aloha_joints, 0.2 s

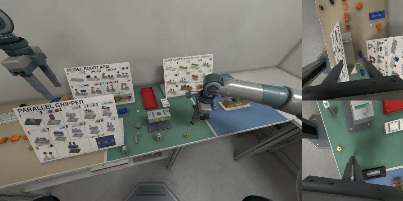R joints 77 53 -84 124 -99 90 -10, 497 -257 86, 0 0 -100, 99 -17 0, 7. L joints 113 70 -93 111 -76 104 -36, 501 438 307, 0 0 -100, 98 21 0, 76. Torso joints 736. Base. Head 0 46. Camera 136 0 620, 69 0 -72, 0 -100 0
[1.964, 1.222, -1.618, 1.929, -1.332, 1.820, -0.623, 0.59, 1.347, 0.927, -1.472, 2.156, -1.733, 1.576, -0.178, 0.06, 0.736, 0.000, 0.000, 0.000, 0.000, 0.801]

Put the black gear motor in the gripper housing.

[1.965, 1.221, -1.617, 1.926, -1.331, 1.822, -0.625, 0.59, 1.487, 0.859, -1.425, 2.160, -1.576, 1.670, -0.156, 0.00, 0.735, 0.000, 0.000, 0.000, -0.001, 0.801]
